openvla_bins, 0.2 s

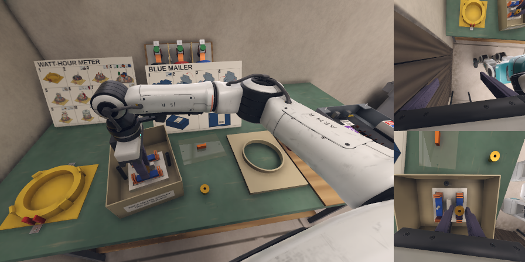R -167 123 471, 0 72 70, 22 68 -70, 36. L -499 189 -84, 0 72 69, 94 -24 25, 128. Base. Head -20 44. Camera 490, 0 -72 -69

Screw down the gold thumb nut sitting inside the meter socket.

128 128 128 126 62 65 71 128 128 128 128 128 128 255 128 128 128 128 128
